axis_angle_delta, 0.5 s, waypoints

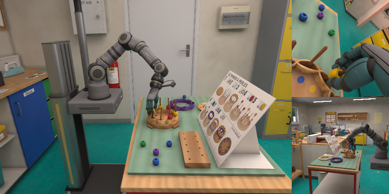R 405 -243 97, -1 0 -100, -52 -85 0, 16, tips 13 22 105, 21 50 106, 6 53 106. Base. Camera 438 -1157 495, -7 94 -33, 100 6 -3

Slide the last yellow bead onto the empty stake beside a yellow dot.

position: -0.2 0.2 -2.3; rotation: -0.03 -0.95 0.32 0.1; gripper: 0.1; thumb: 0.1 1.0 -0.2; index: -0.2 -0.5 -0.2; middle: 0.0 -0.5 -0.2
base: 0.0 0.0 0.0
